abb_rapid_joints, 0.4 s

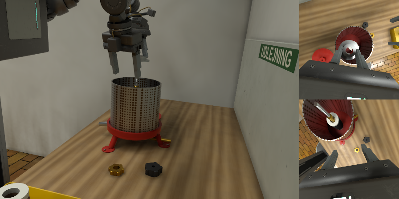R joints 119 29 -117 114 -54 11 -63, 515 -148 301, 14 23 -96, 86 -51 0, 74. L joints 119 15 -111 107 -54 6 -38, 545 33 336, 28 -27 -92, -69 -73 0, 39. Torso joints 745. Base. Camera 600 -858 426, -1 96 -28, 100 3 7
T_ROB_R: MoveAbsJ [118.7,29.1,-116.9,114.1,-54.3,11.3,-63.3], vmax, fine, tool0;
T_ROB_R: g_MoveTo 73.7;
T_ROB_L: MoveAbsJ [118.8,14.6,-110.8,106.7,-54.2,5.7,-38.5], vmax, fine, tool0;
T_ROB_L: g_MoveTo 39.2;
Set_torso [745.2];
Set_base [0.0,0.0,0.0];

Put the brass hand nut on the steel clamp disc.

T_ROB_R: MoveAbsJ [112.9,32.4,-124.0,111.9,-54.2,9.5,-84.4], vmax, fine, tool0;
T_ROB_L: MoveAbsJ [118.3,10.3,-109.2,105.6,-54.8,4.9,-35.0], vmax, fine, tool0;
T_ROB_L: g_MoveTo 0.0;
